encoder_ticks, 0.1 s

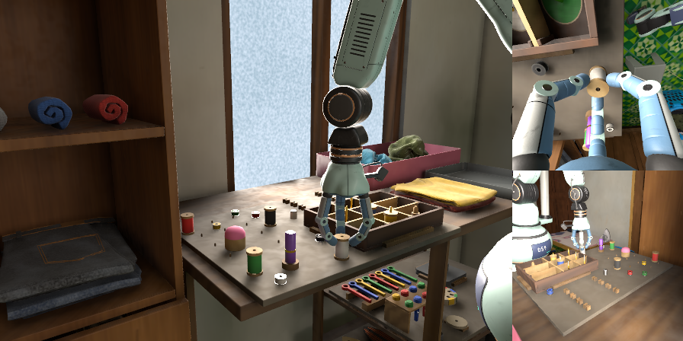R joints -4 21 137 -1 14 -117, 310 27 58, 1 1 -100, -53 85 0, 26, tips 0 -20 147, 19 11 147, -18 11 147. Torso joints 278. Base. Camera 1 731 366, 57 -79 -23, -81 -59 -2
1999,2283,3608,2041,2207,719,26,0,-20,147,19,11,147,-18,11,147,278,0,0,2048

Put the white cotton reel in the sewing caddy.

1999,2284,3608,2041,2206,719,9,0,-11,143,10,6,142,-7,3,141,278,0,0,2048
